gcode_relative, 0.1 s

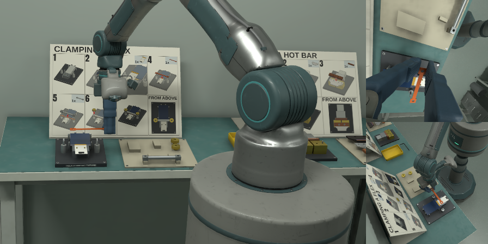R 575 263 87, -19 0 -98, -98 5 19, 15. Camera -1053 498 727, 90 -25 -34, -24 -97 7

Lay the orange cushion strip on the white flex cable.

G91 G1 X0.9 Y3.4 Z-7.1 A0.0 B0.0 C0.0 S9.4
